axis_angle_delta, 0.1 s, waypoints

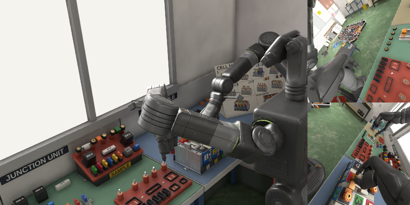R 338 32 992, 0 -1 -100, 1 100 -1, 1, tips 16 35 124, 16 58 126, 6 44 74, -10 40 66, -21 39 59. L 327 332 1055, 0 0 -100, 83 -56 0, 20, tips 15 -22 124, 15 -71 126, 7 -43 74, -10 -40 66, -22 -39 59. Base. Camera -412 1020 1724, 68 -61 -41, -69 -72 -8

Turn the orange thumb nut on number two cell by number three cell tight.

right position: 0.2 -0.2 0.1; rotation: 0.00 0.00 1.00 31.1; gripper: 0.0; thumb: 0.0 0.0 0.0; index: 0.0 -0.1 -0.1; middle: 0.0 0.0 0.0; ring: 0.0 0.0 0.0; little: 0.0 0.0 0.0
left position: 0.1 -0.2 0.0; rotation: 0.79 0.61 0.08 0.4; gripper: 2.0; thumb: 0.0 0.0 0.0; index: 0.0 0.0 0.0; middle: 0.0 0.0 -0.1; ring: 0.0 0.0 0.0; little: 0.1 0.0 -0.1
base: 0.0 0.0 0.0
